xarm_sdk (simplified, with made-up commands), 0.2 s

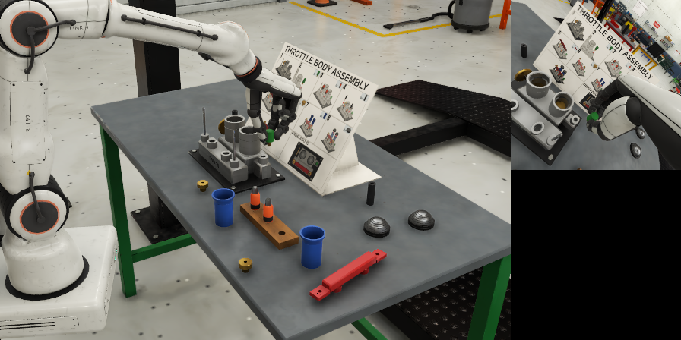R 569 282 147, 1 1 -100, 83 56 1, 12, tips 21 48 176, 34 81 178, 9 80 178, -14 60 80, -31 59 72. Base. Camera 401 -1045 764, 9 87 -48, 99 -10 0
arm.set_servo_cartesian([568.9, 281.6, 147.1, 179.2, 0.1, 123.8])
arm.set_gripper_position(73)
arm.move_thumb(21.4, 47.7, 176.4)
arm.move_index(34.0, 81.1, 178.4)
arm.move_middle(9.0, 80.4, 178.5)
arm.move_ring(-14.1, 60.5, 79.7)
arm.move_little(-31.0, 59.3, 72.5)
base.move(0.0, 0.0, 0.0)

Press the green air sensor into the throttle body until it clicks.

arm.set_servo_cartesian([557.8, 300.9, 126.2, 178.9, -0.5, 124.4])
arm.set_gripper_position(0)
arm.move_thumb(21.5, 59.7, 173.6)
arm.move_index(32.5, 74.8, 176.2)
arm.move_middle(8.6, 75.2, 175.9)
arm.move_ring(-14.4, 60.9, 79.4)
arm.move_little(-30.3, 59.0, 73.0)
base.move(0.1, 0.1, 0.0)
